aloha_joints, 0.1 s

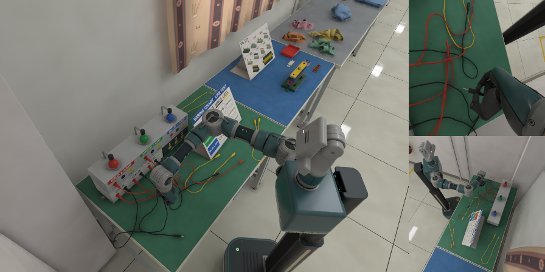R joints 85 32 -102 85 -90 79 49, 577 -106 115, 54 3 -84, -84 -8 -54, 1, tips 19 35 106, 19 56 107, 7 45 63, -11 42 56, -22 42 51. Torso joints 748. Base. Camera 403 467 1249, 0 -65 -76, -100 -5 5
[1.489, 0.550, -1.781, 1.482, -1.573, 1.375, 0.851, 0.01, 0.019, 0.035, 0.106, 0.019, 0.056, 0.107, 0.007, 0.045, 0.063, -0.011, 0.042, 0.056, -0.022, 0.042, 0.051, 0.748, 0.000, 0.000, 0.000]

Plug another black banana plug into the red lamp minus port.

[1.515, 0.497, -1.795, 1.382, -1.606, 1.408, 0.669, 0.00, 0.018, 0.038, 0.104, 0.019, 0.052, 0.105, 0.007, 0.044, 0.063, -0.011, 0.042, 0.056, -0.022, 0.042, 0.050, 0.748, 0.000, 0.000, 0.000]
